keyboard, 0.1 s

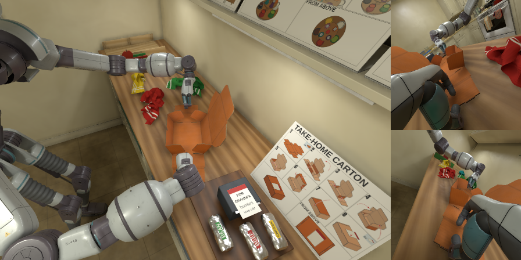R -39 790 527, -1 98 20, -4 -20 98, 13, tips 24 35 133, 26 82 136, 8 54 93. L -39 796 1000, 2 98 -20, -4 20 98, 13, tips 24 -35 133, 26 -82 135, 9 -54 93. Base. Camera 1659, 1 70 71, 100 -2 0

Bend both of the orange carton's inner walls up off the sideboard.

R> w2 L> s2 x1
